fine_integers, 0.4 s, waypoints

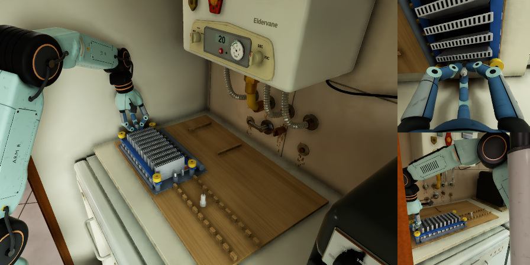R 431 295 73, 15 -6 -99, -74 66 -15, 8, tips 0 -11 146, 11 7 146, -10 6 146. Base. Camera 119 -526 580, 50 69 -53, 82 -58 1
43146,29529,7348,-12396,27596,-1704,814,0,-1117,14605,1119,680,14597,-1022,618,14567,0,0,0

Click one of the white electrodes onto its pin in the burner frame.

43146,29529,6848,-12396,27596,-1706,0,0,-443,14196,101,107,14061,-30,92,13983,-7,-12,-4
